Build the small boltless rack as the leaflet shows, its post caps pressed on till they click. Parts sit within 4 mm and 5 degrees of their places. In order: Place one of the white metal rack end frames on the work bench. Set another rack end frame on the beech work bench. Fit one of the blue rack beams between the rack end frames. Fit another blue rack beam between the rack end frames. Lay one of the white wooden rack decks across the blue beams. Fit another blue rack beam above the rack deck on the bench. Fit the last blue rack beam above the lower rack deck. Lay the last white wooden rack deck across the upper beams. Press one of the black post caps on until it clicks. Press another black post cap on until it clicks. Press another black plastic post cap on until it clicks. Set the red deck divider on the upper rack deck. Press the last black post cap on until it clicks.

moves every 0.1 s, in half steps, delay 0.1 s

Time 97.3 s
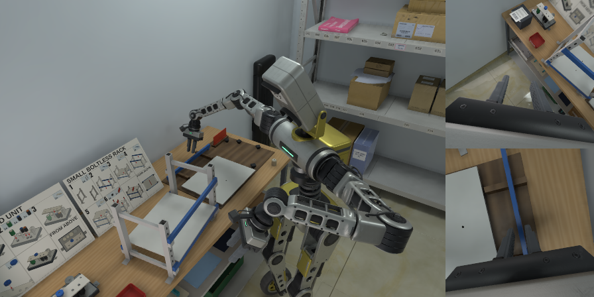C534 R443766635481594472418500557023e514682627 L495695400445584496492499600045e594662386

hold
R500500500
hold
R499508496
R498528489
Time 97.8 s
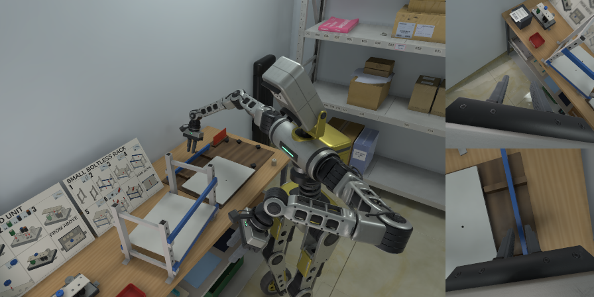C534 R443767635480594472418500557023e513682627 L495695400445584496492499600045e594662386

R494542487502500500500
R492546488
R492544488
R492542488e469518478
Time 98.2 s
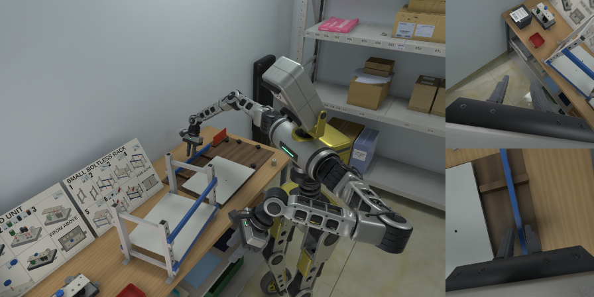C534 R441777631480594472418499557023e506683623 L495695400445584496492499600045e594662386

R494532491e478520486
R497516495
hold
R500500500
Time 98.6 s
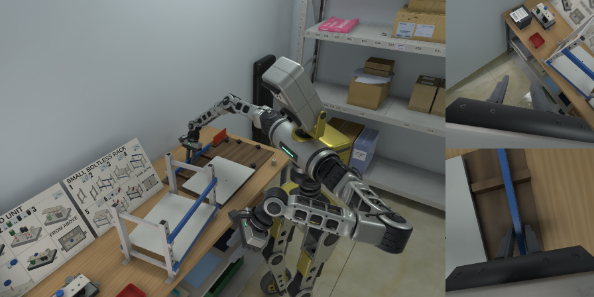C534 R440781630480594473418499557023e503685621 L495695400445584496492499600045e594662386

R500500500500500500477
hold
hold
hold
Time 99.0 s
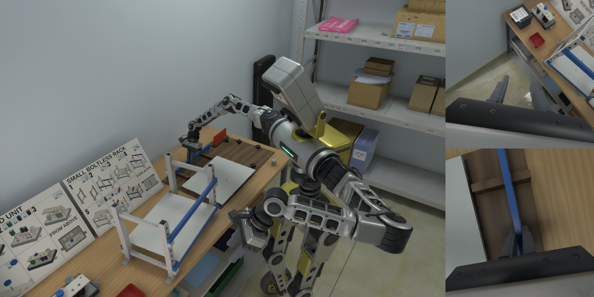C534 R440781630480594473418499557012e503685621 L495695400445584496492499600045e594662386

R500492500
R500478500
R500460500
R502444500
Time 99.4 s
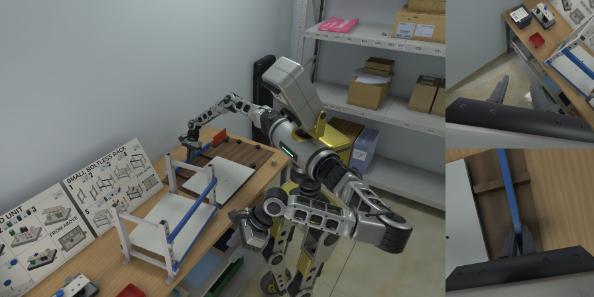C534 R440775630480594473418499557012e506683623 L495695400446584496492499600045e594662386

R500442500
R500452500
R500468500
R500484500
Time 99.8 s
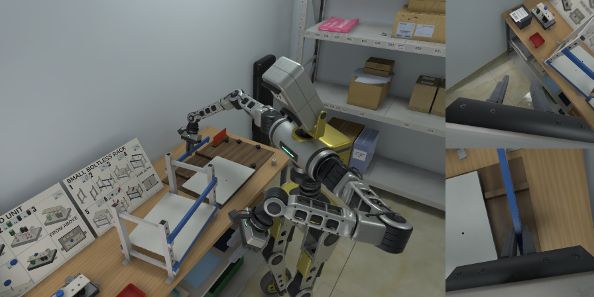C534 R440766630480594473418499557012e513682627 L495695400445584496492499600045e594662386

hold
hold
R492484478501500504500
R481462456504498509500
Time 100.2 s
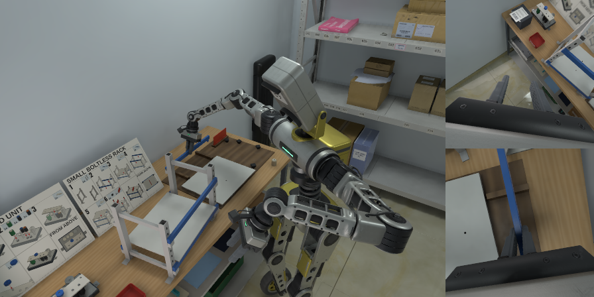C534 R440765629479594473418498557012e514682628 L495695400446584496492499600045e594662386

R472444438508496514500
R468436429509496516500
R467432425509498518500
R467430425509498518500
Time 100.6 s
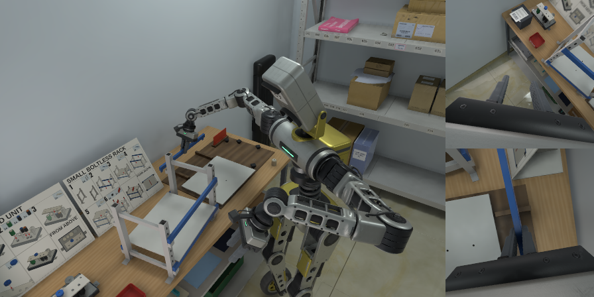C534 R433752614469593479417485554012e519681630 L495695400446584496492499600045e594662386

R467430425509496516500
R465432423510496514500
R465434421506496511500
R467434421503496507500
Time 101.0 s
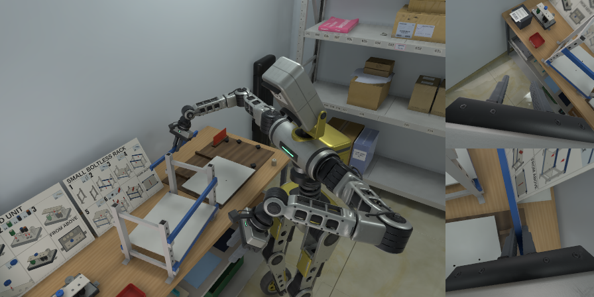C534 R424735595460590485418472550012e515680628 L495695400446584496492499600045e594662386

R469434421
R472434420498498498500
R472434418497496495500
R470436419497496495500
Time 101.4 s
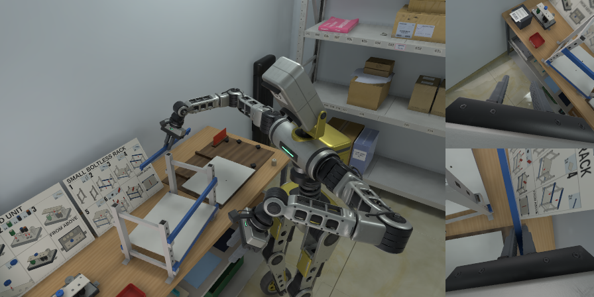C534 R419722580461591484417473549012e504678622 L495695400446584496492499600045e594662386

R470438417497496495500
R470442415495496495500
R468458409495496493500
R466478405496496491500
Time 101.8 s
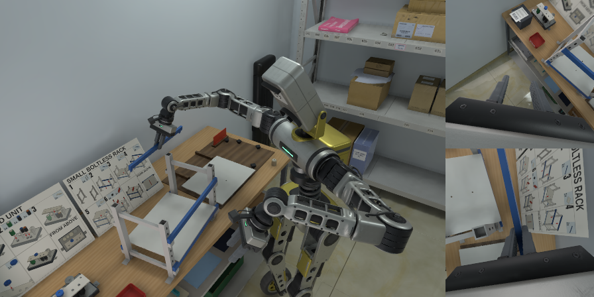C534 R412710561466592480414479547012e490674610 L495695400445584496492499600045e594662386

R465498400494496489500
R465512400492496488500
R465518400492496488500
R467520401494496489500
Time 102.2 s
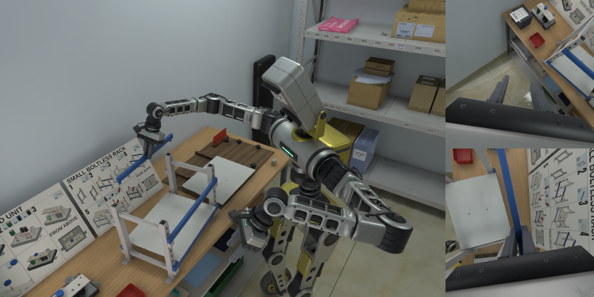C534 R404712539476593474411490545012e477673591 L495695400446584496492499600045e594662386

R469522401494496489500
R472526406494496489500
R491538427495498493500
R511550449496500497500
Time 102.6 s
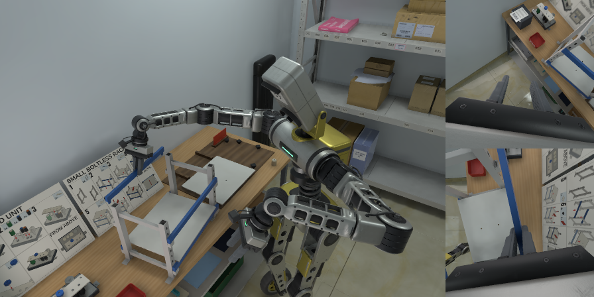C534 R399720517485594469410499543012e470675570 L495695400446584496492499600045e594662386

R521552473
R523546486e499514516
R516528493
R507508497
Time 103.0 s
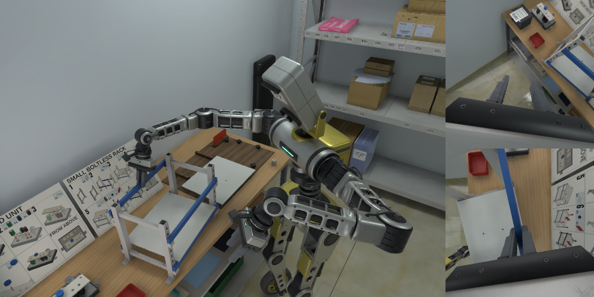C534 R403728514485594469410500544012e471678572 L495695400446584496492499600045e594662386

hold
hold
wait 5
R502500500500500498500
R504504501
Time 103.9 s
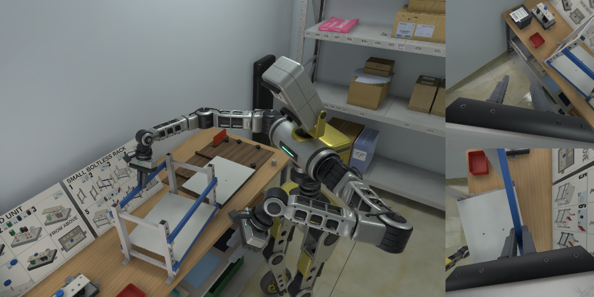C534 R403728514485594469410500544012e471678572 L495695400445584496492499600045e594662386

R506508499502500498500
R506510499502500498500
R504510499
R502510500
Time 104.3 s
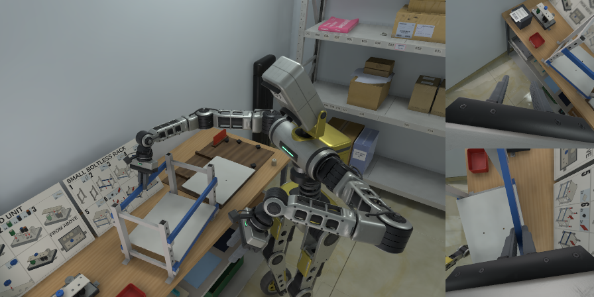C534 R404730514486594470410501544012e471679572 L495695400445584496492499600045e594662386

R502510500
R502510500
R502510500
R502512502
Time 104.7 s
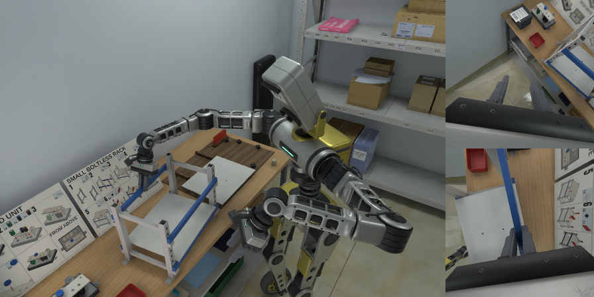C534 R404733514486594469410500544012e471680573 L495695400446584496492499600045e594662386

R502512502
R502510502
R502508502
hold
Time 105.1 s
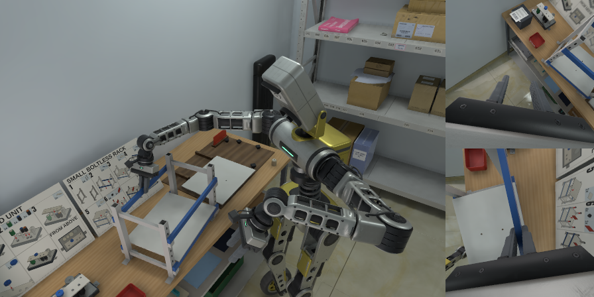C534 R404735514486594469410501544012e471681573 L495695400446584496492499600045e594662386

hold
R500498500500500500500
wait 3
R500500500500500500514
hold
hold
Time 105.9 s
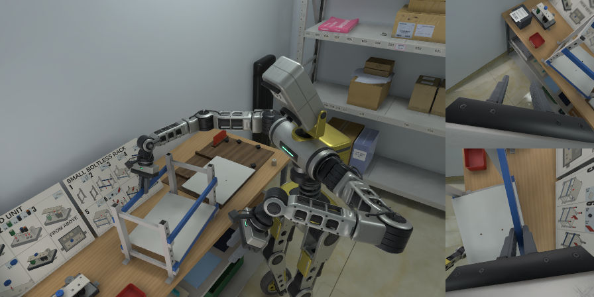C534 R404735514486594469410501544026e471681572 L495695400445584496492499600045e594662386

hold
R502494502
R504474511
R507448518500500498500
R509426518
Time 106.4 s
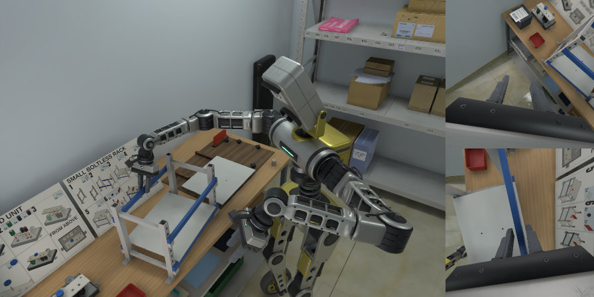C534 R404731516486594470410501544026e471679575 L495695400445584496492499600045e594662386

R506416511
R503424505
R500442500
R500470500
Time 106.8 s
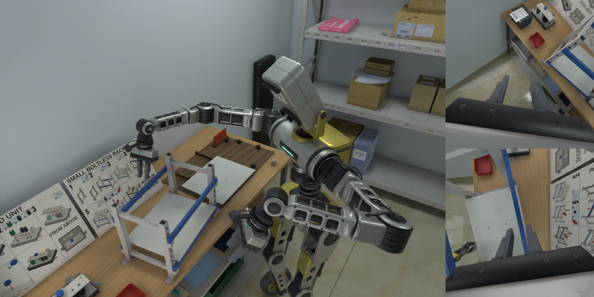C534 R406714518486594470410501544026e471672575 L495695400445584496492499600045e594662386

hold
R500500500
hold
B500500499
B500500494
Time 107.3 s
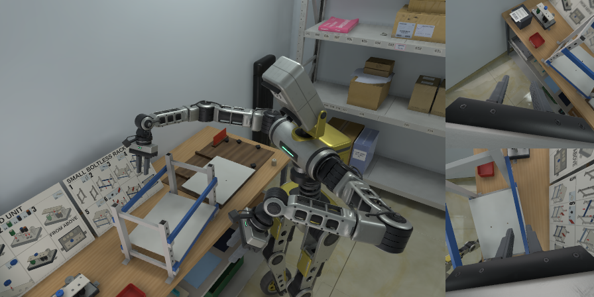C534 R406712518487594470410501544026e471671575 L495695400445584496492499600045e594662386

B500500484
B500500472
R499500504 L498500502 B500500461
B500500452
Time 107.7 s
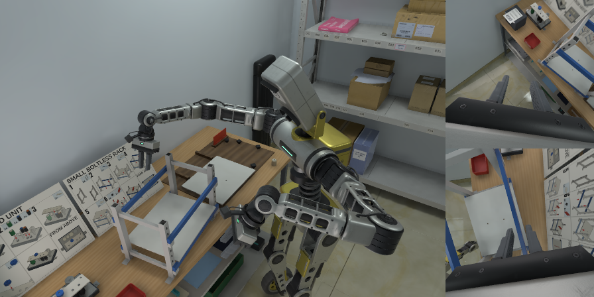C534 R406712531484594471414501551026e477671584 L486695407445584501500499600045e584662385

R500500502 B500500444
R500500502 L500500502 B500500437
B500500431
B500500427
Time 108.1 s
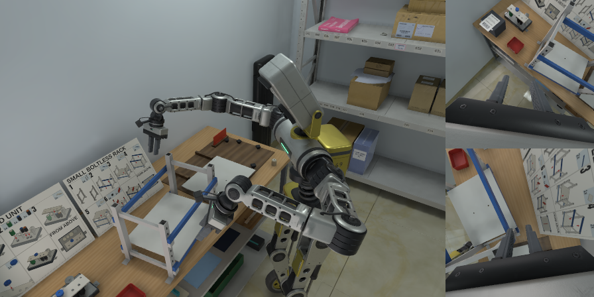C534 R413712564479594474425501566026e492671602 L467695426447584511519499598045e559661386

B500500424
B500500422
L500500502 B500500422
B500500425
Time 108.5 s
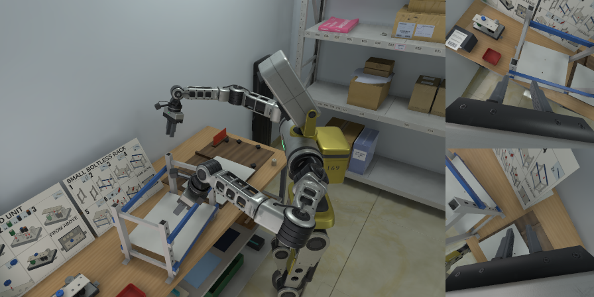C534 R429712602473594480443501582026e515671620 L450695455451584523542499591045e529661394

L500498500 B500500429
B500500434
B500500440
L500500498 B500500447
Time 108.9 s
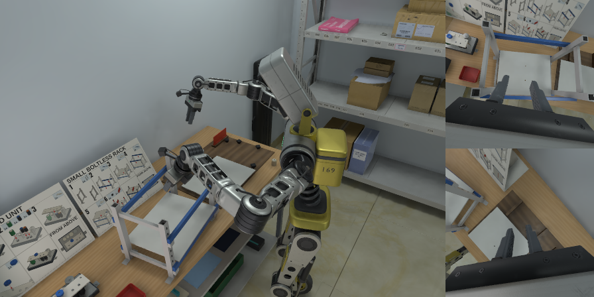C534 R453712633470594486462501593026e538671630 L440695486457584534561499579045e506661407

B500500456
B500500466
R498500498 B500500477
L500500498 B500500488
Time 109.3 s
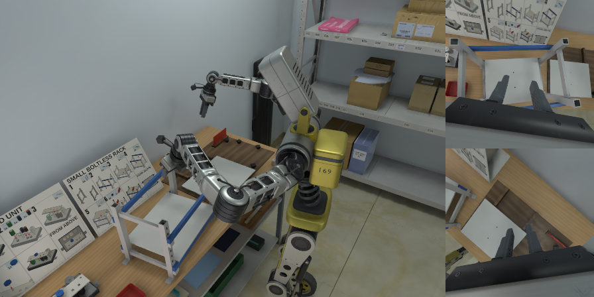C534 R464712644468594489471501596026e551671634 L438695498460584537568499573045e494661415

R496500497 L501500496
R498500498
hold
hold
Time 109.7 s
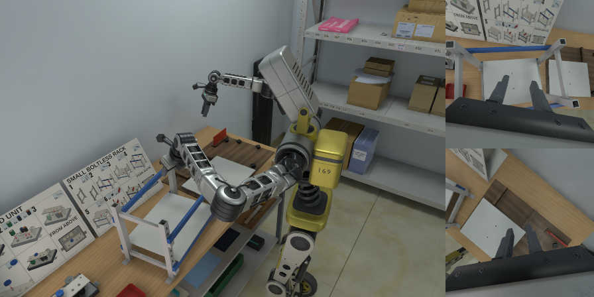C534 R464712644469594489471501596026e551671634 L438695498460584538568499573045e494662416

hold
R500522488501492496508 L515504519498510502500
R503548474503484492521 L532508538493520503505
R504570464504478489500 L547510557491526504500
R505584460506474487512 L555512567489532504503
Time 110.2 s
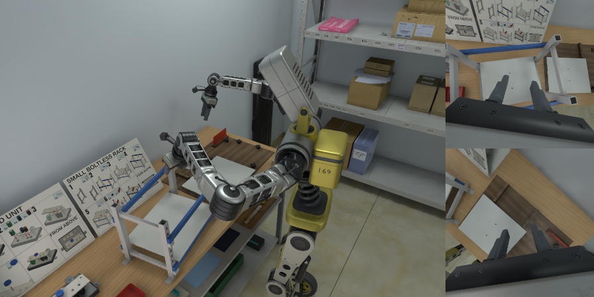C534 R465719640473596489464501593047e550675633 L443696504463584539575503566050e492660418

R506590456506472487500 L559514569489534504500
R506590454504470487513 L558512571489534504503e476470544
R504588454504470487500 L559512569489536504500
R506588456506472487513 L559512569489536504503
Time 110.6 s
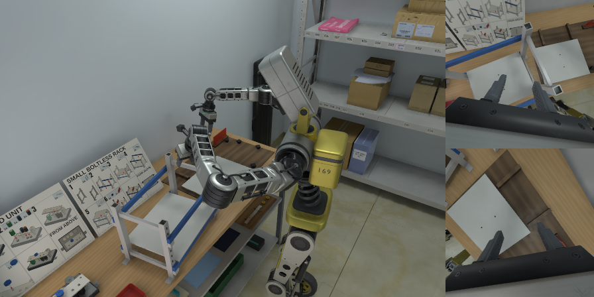C534 R466739630486598488444502583072e545682630 L456699519470587540589511544056e486654428

R506588456506472487500 L559516569489534504500
R506588456506472487512 L559520569489534506500
R505588458506472487500 L557532569491534506500e475482569
R505584458504472487507 L555550567493534505500e475492571
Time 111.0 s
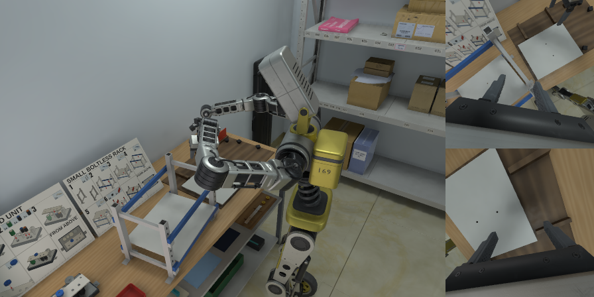C534 R467758621499600491428505569097e538691623 L469703535477589539597518518059e481650443

R504570464504476489500 L552566560495532503500e474508566
R503550474504482491500 L547578555497528504500e474520564
R502528488 L544584551497526504500e477526569
R501510496 L542586550495526503500e480530576
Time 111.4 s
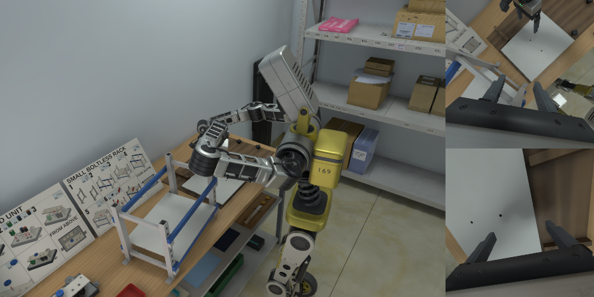C534 R468772614508599494418510557104e532697615 L480718548483590540598521494059e475653459

R500500500502500500500 L542586548491524503500e484532580
L541588546485522503500e490534592
L539588544481522505500e498538601
L537588541479522504500e506538601
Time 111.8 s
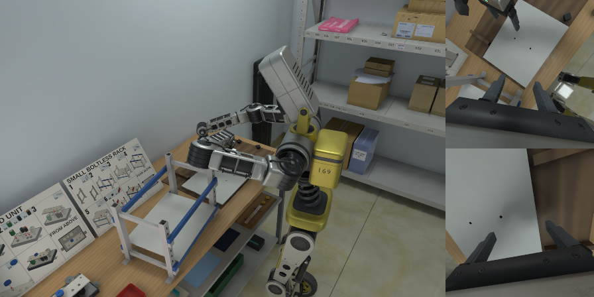C534 R468773614508600495418509557104e532696615 L490740560488594533593522472059e473661479

L538590539477520504500
L538590539477520504500
L537588541477520504500
L535586541479520504500
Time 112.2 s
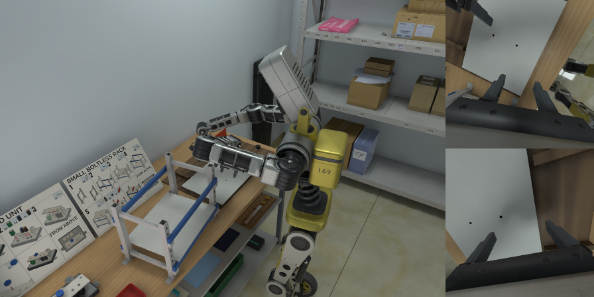C534 R468772614508600495418509557104e532696615 L497758567489598519588518456059e478672501

L532572534483518503500
L524554525487514504500
L512528512491506503500
L503508505
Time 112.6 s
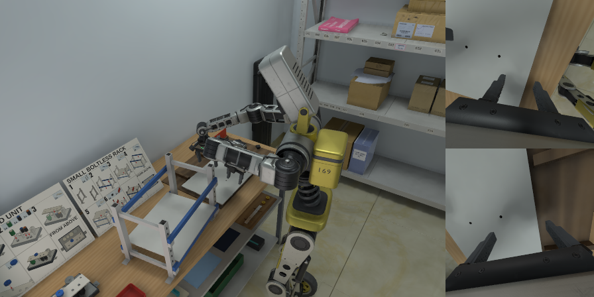C534 R468772614508600495418509557104e532696615 L504772574488599508581514444059e485681513

hold
L500500500
hold
hold
Le503482505
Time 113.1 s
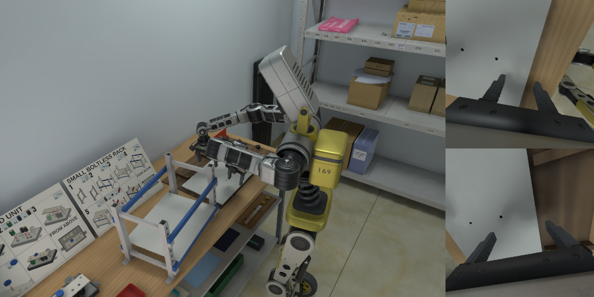C534 R468772614508600495418509557104e532696615 L504773574488599508582514444059e485682513

Re500502500 Le513462519
Le524446527
Le528448527
Le528458525
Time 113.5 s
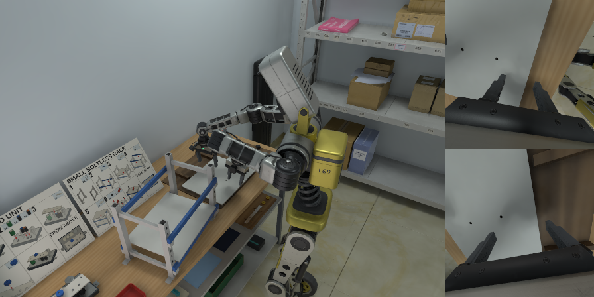C534 R468772614508600495418510557104e533697616 L504773574488599508582514444059e490672518

hold
R500502500
hold
hold
R500504500 L500504500
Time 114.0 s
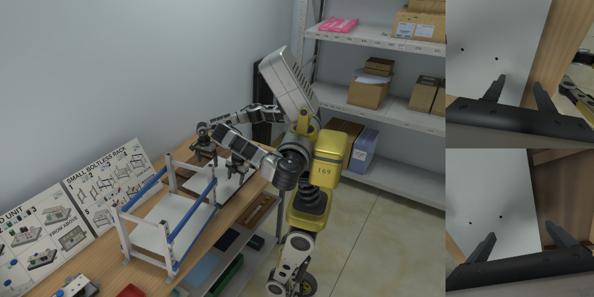C534 R468773614508600495418509557104e533697615 L504773574488599508582514444059e492670520

R502522498498498500500 L496522501
R503540496 L493540505e492544497
R503546496 L493546505500502498500e485558491
R505540497 L493542503e490558490
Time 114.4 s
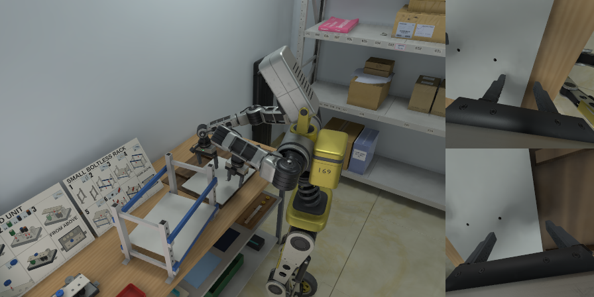C534 R468778613508599494418510556104e532701612 L503779575489599508582514444059e490678519

R509524496 L491526506502500500500e492540488
R514508492500500502500 L486508510e495522493
R516502489 L484500509e495516493
R516500491 L486498510e494518491
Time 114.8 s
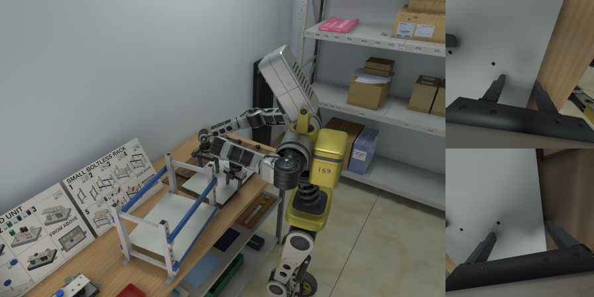C534 R470783612507600494418509556105e534702615 L501783576490599508581513443059e489685517

R512486488 L482484511e492508490
R510470488 L482466509e486500485
R510448488497500495500 L482440509503500505500e481488480
R508426489497502495500 L478420510503502505500e480472478
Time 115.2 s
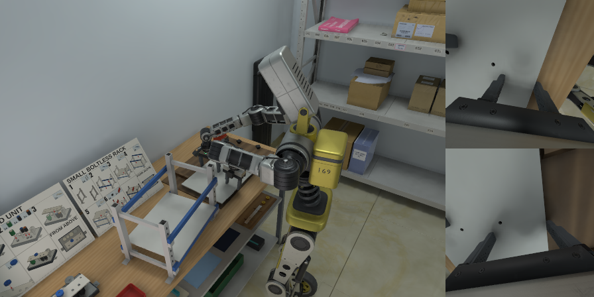C534 R471778612506600496418507557106e536698619 L501779576491599507581511442061e486686514

R508414499497508495500 L469408515503508505500
R506410509495514495500 L458402517504516503500
R506408513493520495500 L452400518506522503500
R505408515495524495500 L448402519506524503500
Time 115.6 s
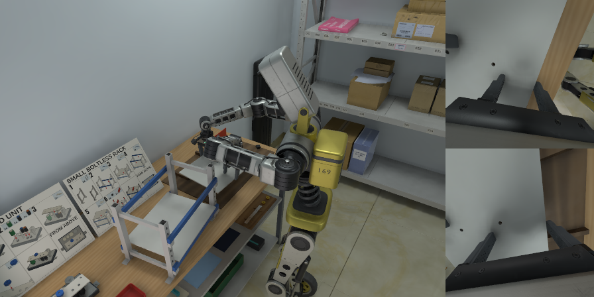C534 R471759616505600495425507566106e539688624 L497760577492599507575511434061e482676509

R505408515494524497500e506452513 L447400523505524505500
R503408515494524497500 L449400525505524505500
R504408513494524497500 L448400527506526503500
R504406511494524497500 L448402527506526503500
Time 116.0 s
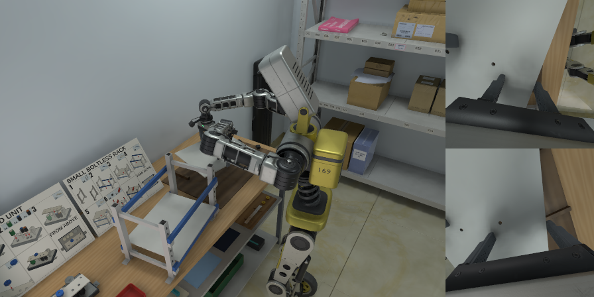C534 R471740623504600495440507580106e541678627 L488741580493599509560511421061e481667505

R502406511492522497500 L450400528508524503500
R503406509492522497500 L452400530508524503500
R501404506494522497500 L452400532506526503500
R499406506494522497500 L456404533506526503500
